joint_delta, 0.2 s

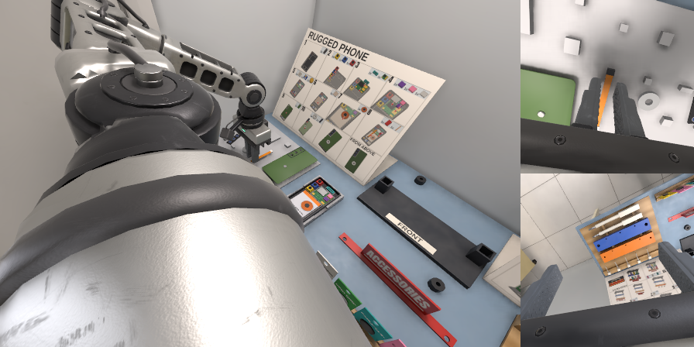R joints 1 130 43 98 -38 115 -143, 273 -296 521, 0 0 -100, 0 100 0, 110. L joints 76 104 -108 107 84 -58 16, 241 517 38, 0 -1 -100, -22 98 -1, 16. Torso joints 417. Base. Head 66 49. Camera 71 71 507, 26 60 -76, 92 -40 0

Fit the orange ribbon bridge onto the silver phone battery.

L499500500504493501506500 E499500
